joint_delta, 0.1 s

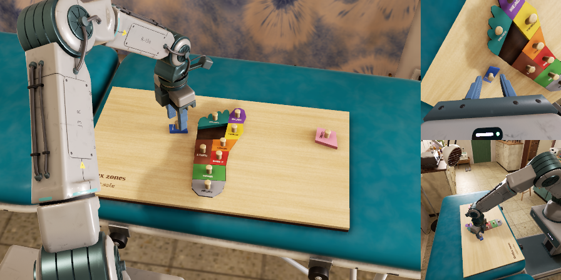R joints -24 49 -34 95 35 47 17, 609 6 782, 0 0 -100, -68 -74 1, 40. Torso joints 448. Camera -279 -288 1733, 65 15 -74, 21 -98 -1

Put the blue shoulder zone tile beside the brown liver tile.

R505511508500506488496500
